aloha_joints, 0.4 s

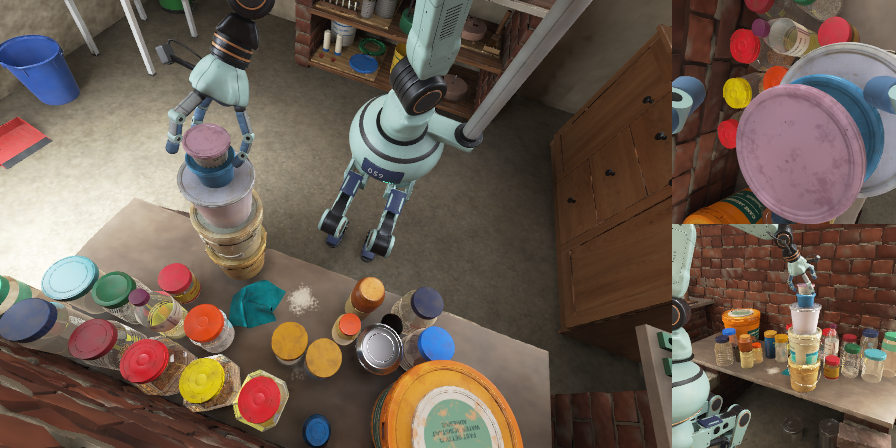R joints 44 0 102 39 41 129, 464 -307 544, 56 -15 -81, -79 20 -58, 107, tips 0 -61 147, 53 31 147, -54 30 147. Torso joints 65. Base. Camera 765 11 977, -51 -8 -86, -37 92 13
[0.775, 0.005, 1.786, 0.683, 0.709, 2.259, 0.76, 0.000, -0.061, 0.147, 0.053, 0.031, 0.147, -0.054, 0.030, 0.147, 0.065, 0.000, 0.000, 0.000]

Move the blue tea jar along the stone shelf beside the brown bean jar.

[0.813, -0.056, 1.769, 0.656, 0.792, 2.286, 0.89, 0.000, -0.071, 0.147, 0.061, 0.035, 0.147, -0.062, 0.036, 0.147, 0.065, 0.000, 0.000, 0.000]
